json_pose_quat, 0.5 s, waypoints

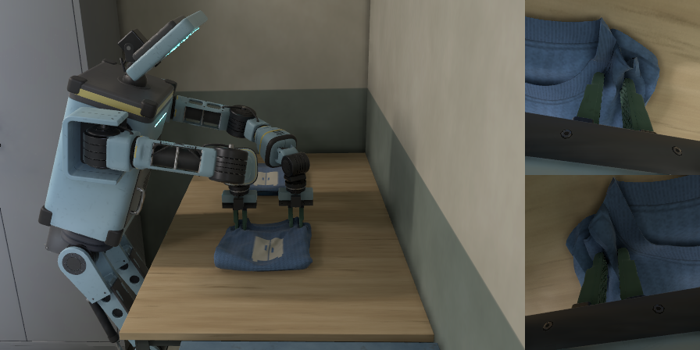R 374 37 24, 0 -1 -100, 100 -3 0, 14. L 557 49 25, 0 -1 -100, 100 -1 0, 21. Base. Camera 532 -1680 831, -4 94 -34, 100 4 -3
{"right": {"position": [0.374, 0.037, 0.024], "rotation": [0.001, 0.716, 0.698, -0.003], "gripper": 0.014}, "left": {"position": [0.557, 0.049, 0.025], "rotation": [0.005, 0.712, 0.702, -0.004], "gripper": 0.021}, "base": [0.000, 0.000, 0.000]}

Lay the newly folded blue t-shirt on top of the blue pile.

{"right": {"position": [0.363, 0.037, 0.024], "rotation": [0.001, 0.714, 0.700, -0.003], "gripper": 0.037}, "left": {"position": [0.568, 0.049, 0.025], "rotation": [0.004, 0.712, 0.702, -0.004], "gripper": 0.037}}
